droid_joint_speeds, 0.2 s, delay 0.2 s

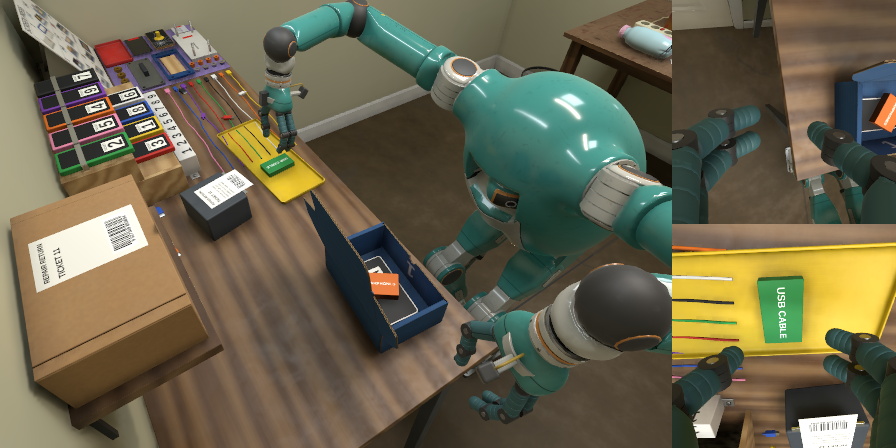R joints 123 98 -77 101 102 -86 -69, 541 -372 96, 20 4 -98, -20 98 0, 63, tips 0 -41 145, 12 40 147, -12 39 146. L joints 145 98 -90 91 -65 91 -68, 537 363 196, 23 -23 -95, -10 -97 21, 37, tips 0 27 145, 12 -26 147, -12 -26 147. Torso joints 315. Base. Camera 786 471 739, -29 -60 -75, -89 46 -2

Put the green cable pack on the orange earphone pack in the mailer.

[-0.28, 0.03, -0.07, 0.16, -0.13, 0.34, 0.06, 0.50, 0.000, 0.000, 0.000, 0.000, 0.000, 0.000, 0.000, 0.000, 0.000, 0.00, 0.00, 0.00, 0.00, 0.00, 0.00, 0.00, 0.71, 0.000, 0.000, 0.000, 0.000, 0.000, 0.000, 0.000, 0.000, 0.000, 0.000, 0.000, 0.000, 0.00]
